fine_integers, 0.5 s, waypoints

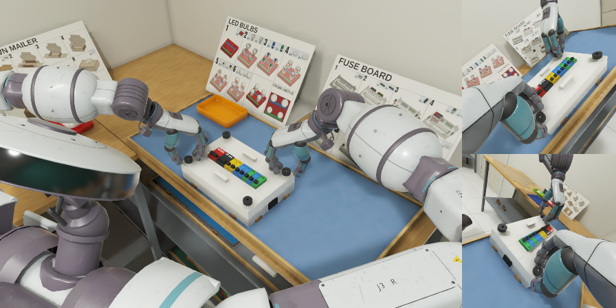R 701 -143 95, 2 0 -100, -1 100 0, 35, tips 21 30 153, 33 85 154, 9 86 155. L 635 142 96, -1 0 -100, -81 59 1, 35, tips 21 -30 153, 34 -86 155, 9 -86 155. Camera -44 -398 824, 66 38 -65, 46 -89 -6
70150,-14268,9523,-231,31213,-14,3494,2106,3008,15300,3331,8519,15429,869,8566,15476,63470,14209,9562,14153,-28010,-111,3499,2124,-3039,15293,3378,-8560,15475,895,-8596,15479

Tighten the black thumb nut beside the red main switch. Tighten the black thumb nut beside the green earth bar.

70137,-14175,9408,-15462,27297,-4,2339,2109,3680,15301,3328,7912,15426,868,7779,15415,63378,14136,9595,24647,-19565,-92,2263,2124,-3696,15356,3379,-7775,15475,895,-7807,15481
